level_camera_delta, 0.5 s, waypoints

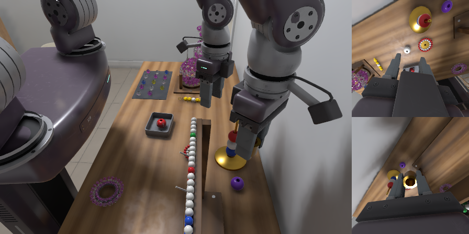R 130 295 285, 0 100 0, -72 0 -70, 31. L 90 334 507, 0 100 -1, -62 0 -79, 50. Base. Camera 501, -1 62 78, 100 2 0

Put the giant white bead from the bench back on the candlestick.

R501500500500500500490 L477615530501499500500 B500500500
